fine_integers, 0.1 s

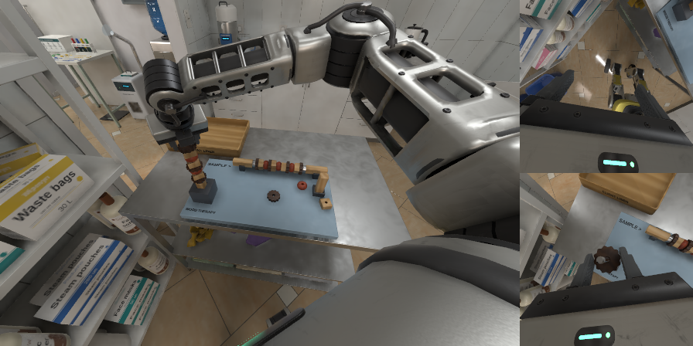R 542 -24 263, 53 3 -85, 6 -100 0, 46. L 299 271 421, 0 0 -100, 0 -100 0, 110. Head -26 47. Camera 112 -35 545, 62 -30 -73, -44 -90 0
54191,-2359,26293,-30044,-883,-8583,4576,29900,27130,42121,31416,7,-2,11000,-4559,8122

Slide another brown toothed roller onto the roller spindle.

54160,-2394,26230,-30056,-885,-8564,5976,29889,27128,42127,31418,1,0,11000,-4551,8123
